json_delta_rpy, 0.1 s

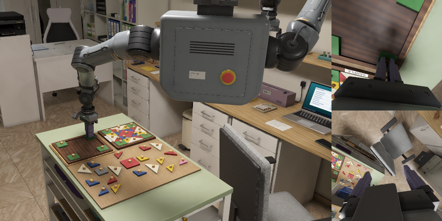R 496 -219 531, 0 0 -100, 0 -100 0, 94. L 406 617 37, 0 0 -100, 59 81 0, 11. Base. Camera -1138 -34 866, 91 15 -39, 17 -99 2

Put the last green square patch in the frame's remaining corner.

{"left": {"grip": 0.28}}
